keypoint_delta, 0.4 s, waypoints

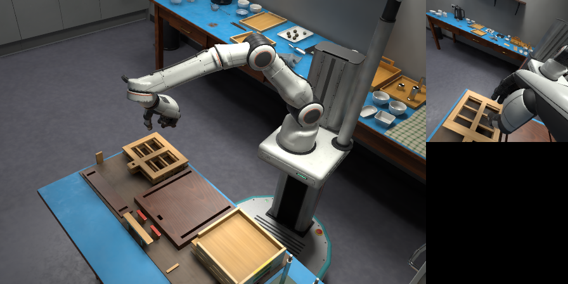R -151 1006 1270, -22 96 16, 77 7 64, 35, tips 22 37 176, 34 93 177, 9 94 177, -14 57 93, -30 56 84. Base. Camera 1255, 5 65 76, 100 -7 0

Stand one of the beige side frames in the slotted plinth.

R431624475551514459556505467t499501501i500502501m500501501r500500501l500500500
